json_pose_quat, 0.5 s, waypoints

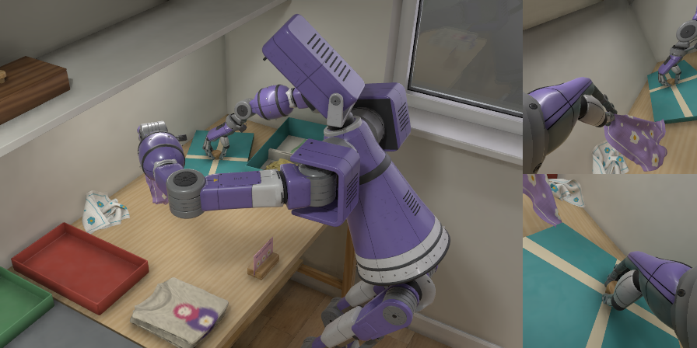R 671 -280 40, 0 4 -100, 92 40 2, 16, tips 16 34 123, 21 62 124, 5 68 124, -12 62 122. L 662 78 262, 25 -23 -94, -69 64 -34, 0, tips 14 -49 122, 23 -57 127, 4 -42 123, -13 -47 122. Base. Camera -444 1368 1281, 41 -73 -55, -87 -49 0
{"right": {"position": [0.671, -0.280, 0.040], "rotation": [0.008, -0.548, -0.836, -0.016], "gripper": 0.016, "thumb": [0.016, 0.034, 0.123], "index": [0.021, 0.062, 0.124], "middle": [0.005, 0.068, 0.124], "ring": [-0.012, 0.062, 0.122]}, "left": {"position": [0.662, 0.078, 0.262], "rotation": [0.069, -0.395, 0.902, -0.157], "gripper": 0.000, "thumb": [0.014, -0.049, 0.122], "index": [0.023, -0.057, 0.127], "middle": [0.004, -0.042, 0.123], "ring": [-0.013, -0.047, 0.122]}, "base": [0.000, 0.000, 0.000]}

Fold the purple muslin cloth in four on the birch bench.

{"right": {"position": [0.670, -0.281, 0.034], "rotation": [0.007, -0.548, -0.836, -0.018], "gripper": 0.001, "thumb": [0.018, 0.056, 0.115], "index": [0.020, 0.047, 0.119], "middle": [0.005, 0.056, 0.119]}, "left": {"position": [0.663, 0.078, 0.269], "thumb": [0.019, -0.075, 0.108], "index": [0.019, -0.031, 0.116], "middle": [0.005, -0.037, 0.120]}}
